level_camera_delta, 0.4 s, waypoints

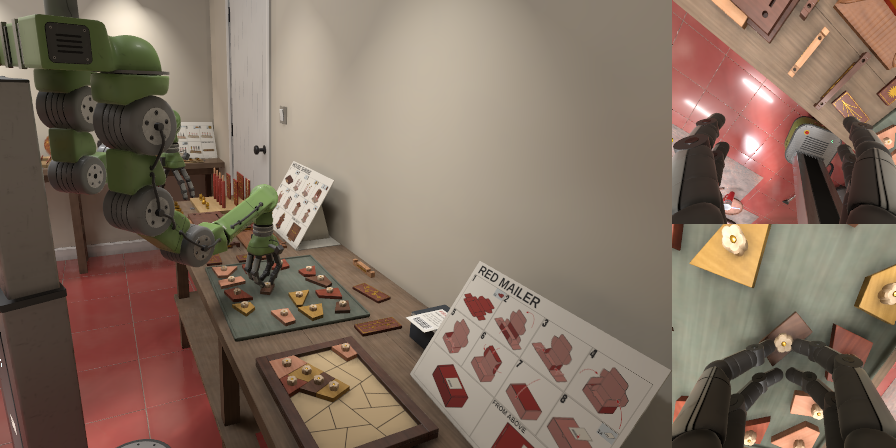R -196 601 1289, 0 100 0, -70 0 -71, 16, tips 18 -16 146, 18 16 146, -18 9 144, -18 -9 144. L -577 431 1645, 0 100 0, 90 0 -43, 126, tips 18 74 147, 18 -74 147, -18 -74 147, -18 74 147. Base. Camera 640, 1 30 95, 100 -4 0

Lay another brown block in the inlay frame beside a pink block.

R526465453500488499485t500505499i500494498m500500500r500500499 L500500500500500500500 B500500500
